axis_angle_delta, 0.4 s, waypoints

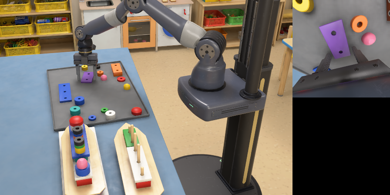R 521 -378 25, 6 17 -98, -94 35 0, 68. Base. Camera 794 1232 865, -29 -81 -51, -94 34 0

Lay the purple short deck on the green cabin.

position: 0.0 0.0 -0.7; rotation: 0.53 -0.85 0.01 0.4
base: 0.0 -0.1 0.0
